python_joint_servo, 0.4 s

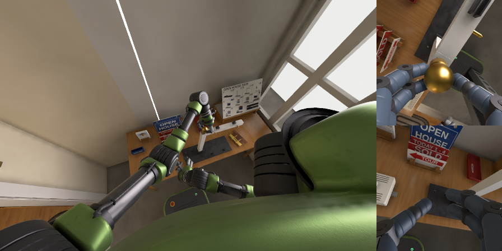R joints -54 -37 127 -6 -50 111, 318 -72 1033, 73 -14 -67, 18 -90 39, 20, tips 0 -19 146, 12 17 147, -12 18 147. L joints -46 41 60 41 -111 84, 445 -260 1124, -1 0 -100, -90 -43 0, 27, tips 0 24 144, 12 -23 146, -12 -19 146. Torso joints 831. Base. Camera 99 -27 1822, 50 -18 -85, -34 -94 0
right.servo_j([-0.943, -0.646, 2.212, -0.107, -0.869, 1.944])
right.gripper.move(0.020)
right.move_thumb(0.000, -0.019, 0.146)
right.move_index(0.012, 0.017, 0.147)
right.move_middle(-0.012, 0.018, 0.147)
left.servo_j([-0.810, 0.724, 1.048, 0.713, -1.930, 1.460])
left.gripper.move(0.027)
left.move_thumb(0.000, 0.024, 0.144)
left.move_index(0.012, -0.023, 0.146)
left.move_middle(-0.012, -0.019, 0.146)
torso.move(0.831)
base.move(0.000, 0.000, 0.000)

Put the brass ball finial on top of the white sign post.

right.servo_j([-0.945, -0.647, 2.211, -0.110, -0.867, 1.947])
right.move_index(0.012, 0.018, 0.147)
left.servo_j([-0.812, 0.728, 1.051, 0.715, -1.938, 1.463])
left.gripper.move(0.013)
left.move_thumb(0.000, 0.007, 0.138)
left.move_index(0.012, -0.007, 0.141)
left.move_middle(-0.012, -0.007, 0.142)
